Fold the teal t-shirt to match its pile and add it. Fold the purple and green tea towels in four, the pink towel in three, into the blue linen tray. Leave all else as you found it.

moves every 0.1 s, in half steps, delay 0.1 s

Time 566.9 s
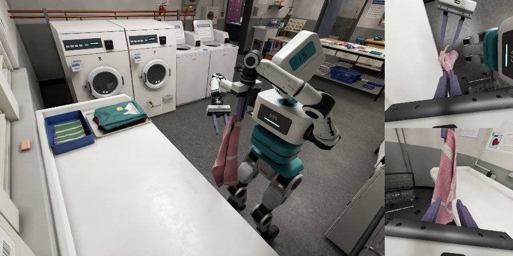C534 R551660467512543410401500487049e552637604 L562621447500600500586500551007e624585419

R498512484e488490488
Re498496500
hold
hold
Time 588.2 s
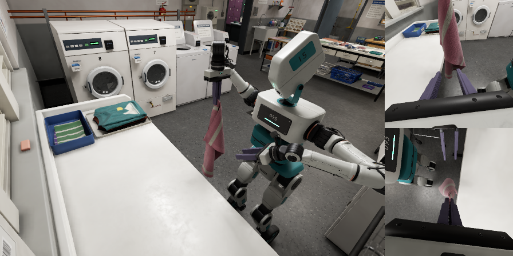C534 R538621480507599490418500442003e547589552 L571670442439557555567500574050e678629369

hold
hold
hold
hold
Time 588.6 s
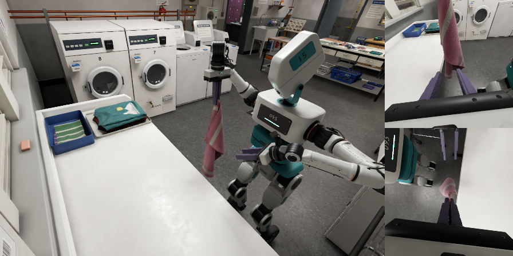C534 R538621480507599490418500442003e547589552 L571670442439557555567500574050e678629369

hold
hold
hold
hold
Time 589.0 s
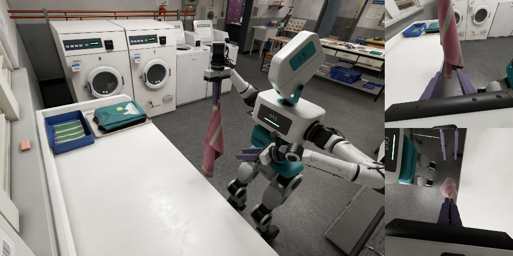C534 R538621480507599490418500442003e547589552 L571670442439557555567500574050e678629369

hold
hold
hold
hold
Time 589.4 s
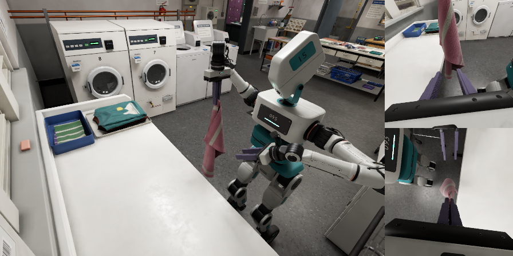C534 R538621480507599490418500442003e547589552 L571670442439557555567500574050e678629369

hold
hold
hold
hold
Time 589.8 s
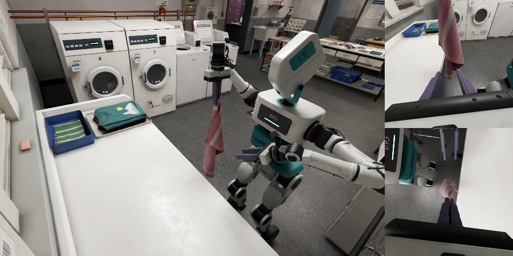C534 R538621480507599490418500442003e547589552 L571670442439557555567500574050e678629369

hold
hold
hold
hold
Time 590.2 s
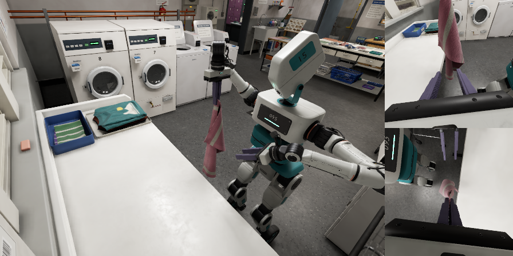C534 R538621480507599490418500442003e547589552 L571670442439557555567500574050e678629369

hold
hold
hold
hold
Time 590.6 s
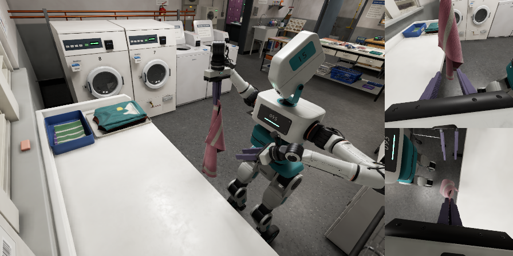C534 R538621480507599490418500442003e547589552 L571670442439557555567500574050e678629369

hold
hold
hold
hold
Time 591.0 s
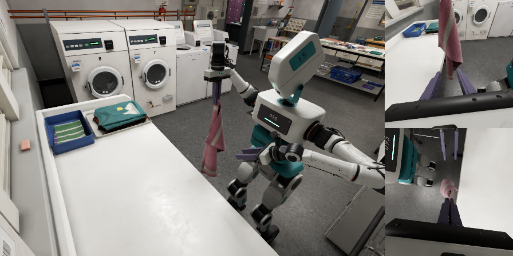C534 R538621480507599490418500442003e547589552 L571670442439557555567500574050e678629369

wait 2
R500500500500492500500 L500498500500502500500
R502500498500484500500e505494497
R502500498500478500500 L502498502500502500500
R503498496500472500500e503494490 L504498503500502500500
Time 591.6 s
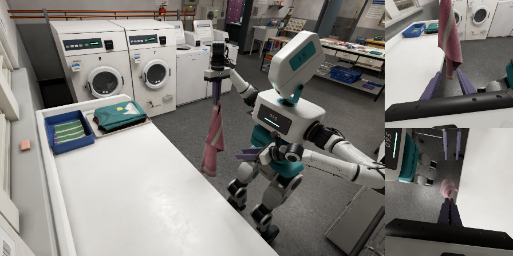C534 R538621480508599491422501438003e548589551 L571670442440557556568500573050e678629369

R501500496500468500500 L504498503500504500500
R501500496500468500500e504494488 L504498503
R503500496500470500500 L504498503502502500500
R503498496500470500500e506494489 L504496503502502500500
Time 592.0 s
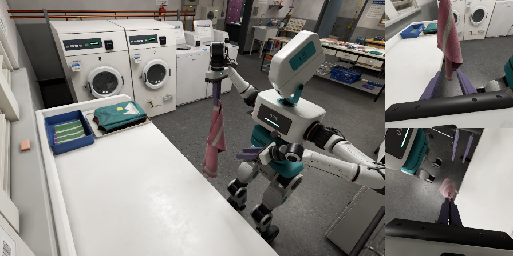C534 R538621479510599493437501422003e548588549 L571669442441557557569500572050e678629369

R503500496500468500500 L504496503500504500500
R501500496500468500500e504496488 L504498503
R501500496500470500500e508492489 L504498503500502500500
R503498496500470500500 L504498503500504500500
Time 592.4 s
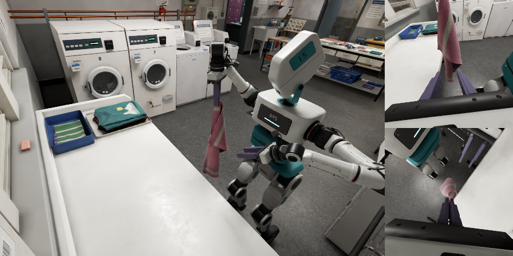C534 R539621478511599495457501410003e549587547 L572669443442557558571500571050e678629369

R503500496500468500500e508494489 L504498503
R501500496500468500500 L504498503502502500500
R503498496500470500500e506494487 L504496503502502502500
R503500496500468500500 L504496503500504502500
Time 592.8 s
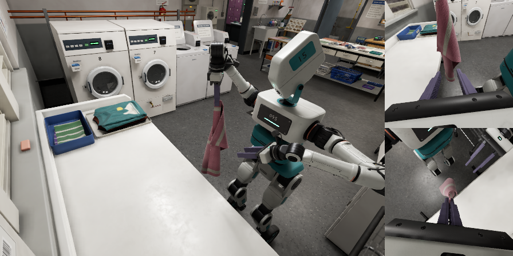C534 R539621478512599498479500402003e550586544 L573668444443557560572499569050e678630369

R503500496500468500500e506494489 L504496503
R501500496500470500500e510492487 L502498502500502500500
R503500496500470500500 L504498503500502500500
R503500496500468500500e508494489 L504498503502504500500
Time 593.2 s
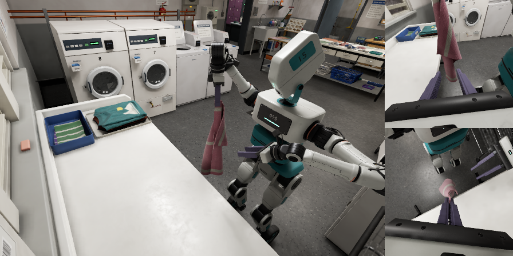C534 R539621477512599501503500400003e552585542 L574668444444556561574500568050e679630369

R501500496500468500500e512488489 L504496503
R503498496500470500500 L504498503500502500500
R503498496500470500500 L504498503500502500500
R501500496500468500500 L502498502500504500500
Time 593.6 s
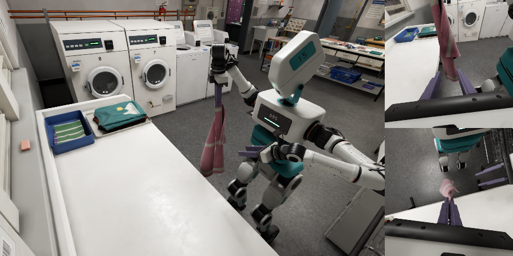C534 R540621476512599504526500403003e553584539 L574667445445556562575500566050e679630369

R501500496502468500500e508496489 L502496502
R503500496502468500500 L504496503500502500500
R503500496500470500500e511492491 L506496503500504500500
R502500498500470500500 L504498503
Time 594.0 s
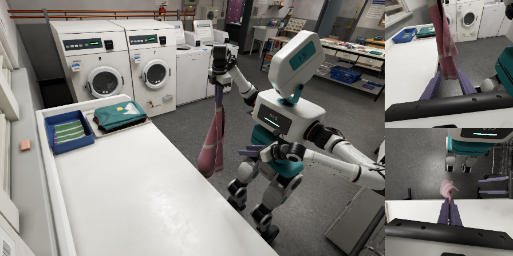C534 R540621475510599507548501412003e553584537 L575666445447556564576500564050e678630369

R501500496500468500500e511494493 L502498502502502500500
R501500496500468500500 L504498503502504502500
R503498496500470500500e509494493 L504498503
R503500496500470500500 L504498503500502500500
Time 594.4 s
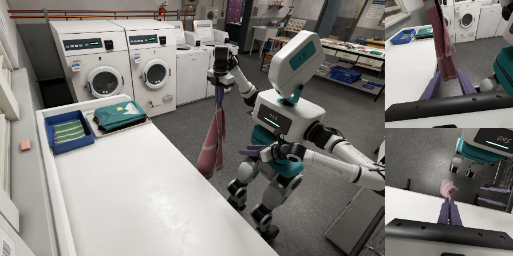C534 R540621474509599509565501424003e555582535 L576666446448555565578500563050e679631369

R503500496500468500500e507496493 L504496503500502500500
R503500496500470500500 L502496502500502500500
R502500498500476500500 L502498502500502500500
R500500498500482500500e505498497 L502498502500502500500
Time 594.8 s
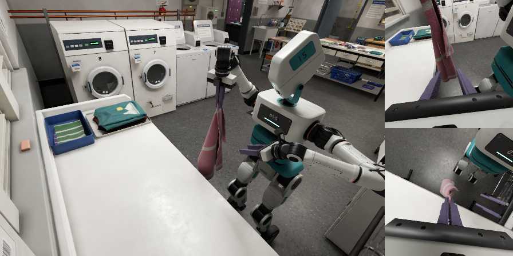C534 R541621474506599511582501443003e557582534 L576665446449555566579500561050e679631369

R498500500500490500500
hold
hold
hold
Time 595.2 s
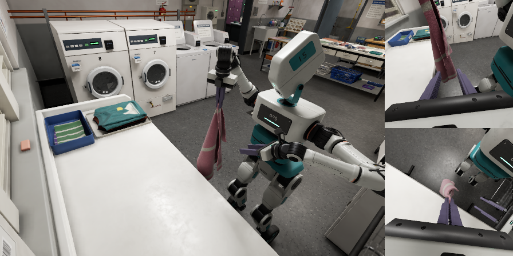C534 R541621473505599511587501450003e557581533 L577665446449555567580500561050e679631369

hold
hold
hold
hold
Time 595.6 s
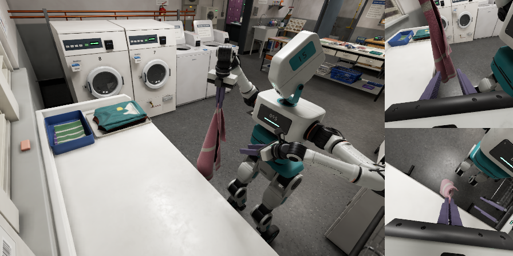C534 R541621473505599511587501450003e557581533 L577665446449555567580500561050e679631369

hold
hold
hold
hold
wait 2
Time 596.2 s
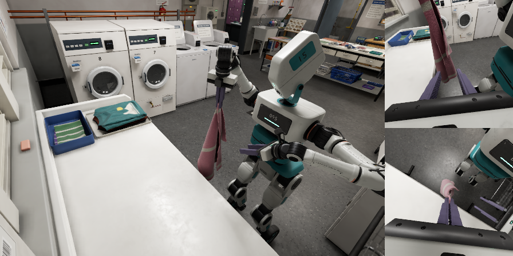C534 R541621473505599511587501450003e557581533 L577665446449555567580500561050e679631369

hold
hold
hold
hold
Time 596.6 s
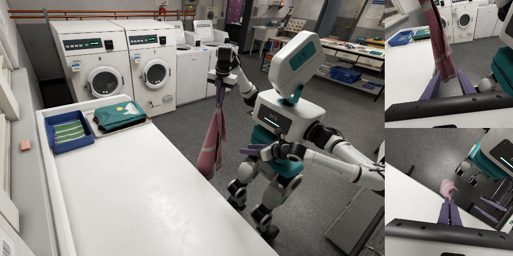C534 R541621473505599511587501450003e557581533 L577665446449555567580500561050e679631369

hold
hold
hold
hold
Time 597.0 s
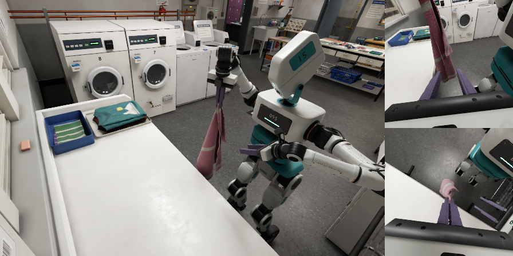C534 R541621473505599511587501450003e557581533 L577665446449555567580500561050e679631369

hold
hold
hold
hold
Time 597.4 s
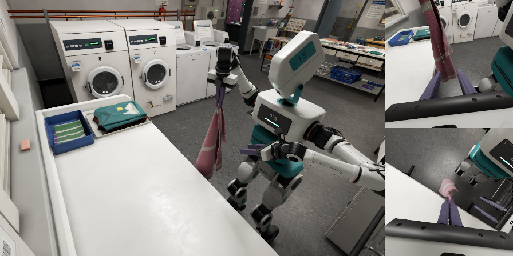C534 R541621473505599511587501450003e557581533 L577665446449555567580500561050e679631369

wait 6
L495500507502502500500
L488500516504502503497
R500500500 L478502525503502505500
L472502530505504505500
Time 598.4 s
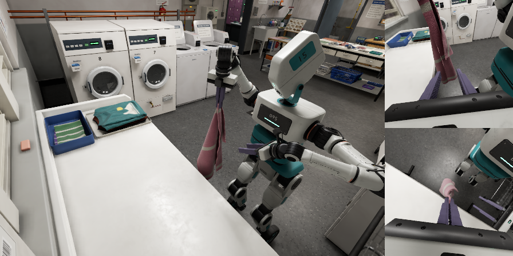C534 R541621473505599511587501450003e557581533 L575665449450553568580500560050e677631369

L469504534507504505497
L471504534507502505497
L473504535505502505500
L473506535505504505500
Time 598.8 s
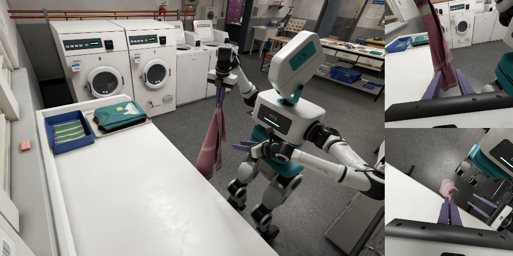C534 R541621473505599511587501450003e557581533 L568666456450548572582500557044e668632368

L473508535505504505500e455504506
L473508533508502503500e459502506
L475508533506502503500e461502507
L477510533504502503497e458506508
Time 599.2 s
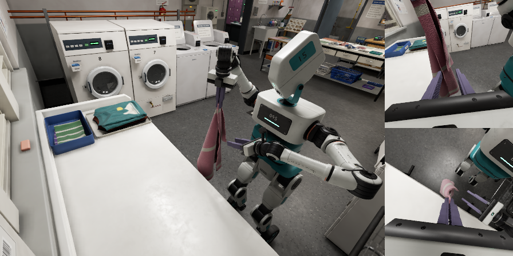C534 R541621473505599511587501450003e557581533 L562668464451544575583499555044e658633369

L477512535502500502497
L477514533500500502497
L477520533500500500500
L479520531
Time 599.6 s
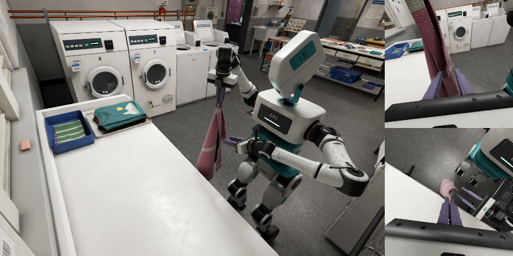C534 R541621473505599511587501450003e557581533 L557671471451542576584500554041e649633371

L484518526
L489512519
L495508509
hold
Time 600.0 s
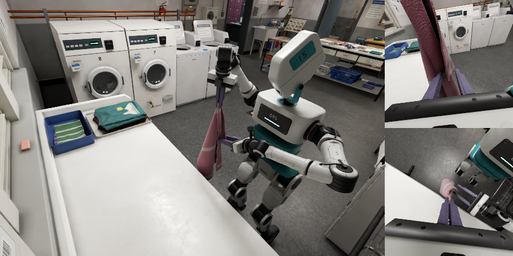C534 R541621473505599511587501450003e557581533 L554674477451542576584500554041e641632374

hold
hold
hold
hold
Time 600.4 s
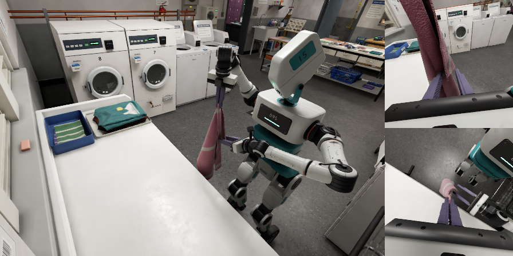C534 R541621473505599511587501450003e557581533 L554674477451542576584500555041e641632374

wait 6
L498500502500500500491
L497502504500500500479
L497504506
L497502506
L498502502
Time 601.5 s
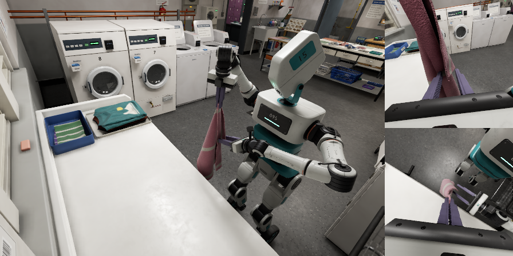C534 R541621473505599511587501450003e557581533 L554675477451542576584500554041e640632375

hold
hold
L500500500500500500480
hold
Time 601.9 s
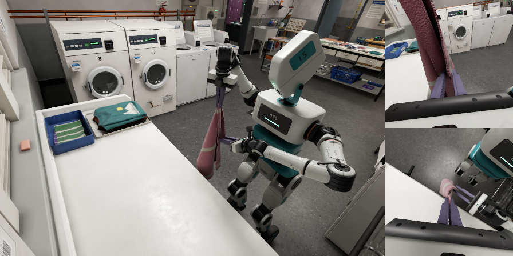C534 R541621473505599511587501450003e557581533 L553675478451542576584500554020e640632375

hold
hold
hold
hold
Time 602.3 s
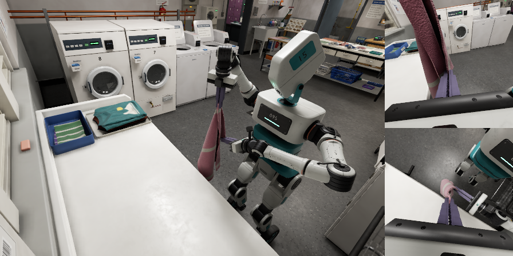C534 R541621473505599511587501450003e557581533 L553675478451542576584500555003e640632375

hold
hold
hold
hold
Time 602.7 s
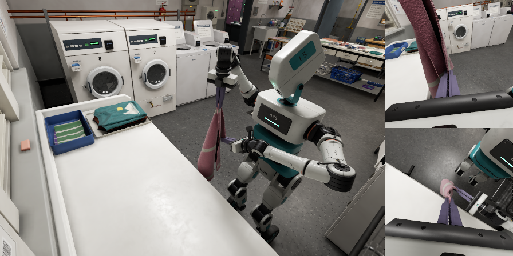C534 R541621473505599511587501450003e557581533 L553675478451542576584500555003e640632375

hold
hold
hold
hold
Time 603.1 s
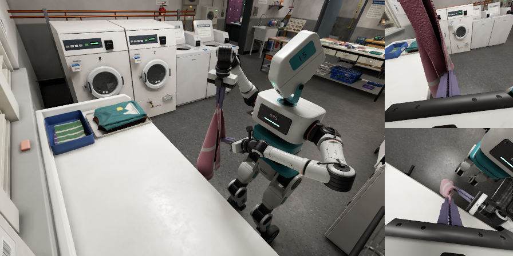C534 R541621473505599511587501450003e557581533 L553675478451542576584500554003e640632375

hold
hold
hold
R500500502500506500500 L503500496498500500500
R497500504500514500500 L505498491494500497500
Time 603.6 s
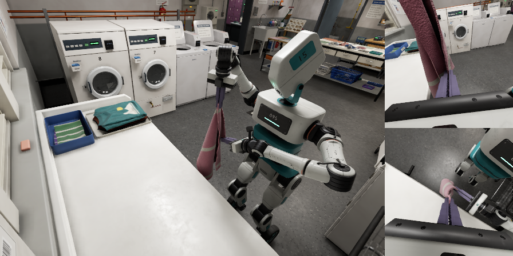C534 R541621473505599511587501450003e557581533 L553675478451542576584500554003e640632375

R497500506500522500500 L508498483493500495500
R495500507500526502500 L511496479491498493500
R495500509500530502500 L511494477489500492500
R495500509500532502500 L511492479489500494500
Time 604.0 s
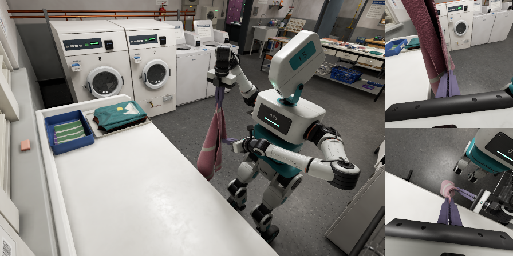C534 R540622474506599510578501438003e557581535 L555674474452548574583500555003e642628375

R493502507500532502500e509496509 L511492479489500492500
R495504507502532502500 L511492477489500492500
R495502507500532502500 L511490477491500493500e514474502
R495502507500530502500 L511488479491500493500
